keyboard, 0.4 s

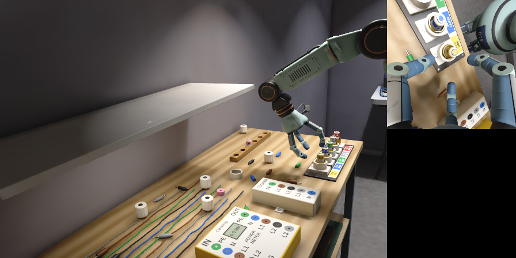R 378 414 971, 49 85 -19, -2 -21 -98, 64, tips 0 -40 147, 34 19 146, -35 20 147. Base. Camera 514, -3 30 95, 100 9 0

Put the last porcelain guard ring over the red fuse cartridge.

> a69 r4 w13 i5 e34 j12
